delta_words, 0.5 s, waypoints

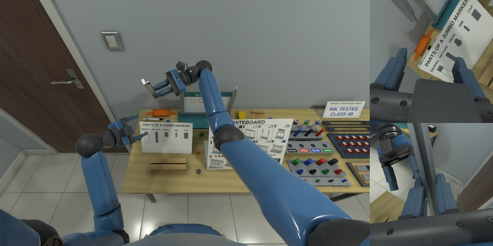R -124 433 504, -90 25 -36, -43 -46 78, 20. L -204 551 417, 43 52 74, 35 66 -67, 75. Base. Head 0 52. Camera 868, 0 78 62, 100 0 0

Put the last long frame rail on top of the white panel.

R right 42 down 38 near 48 tipnear 3 ccw 8 tipleft 27 close 10 L right 35 up 137 near 39 tipaway 5 cw 25 tipright 24 B500500500 E500500
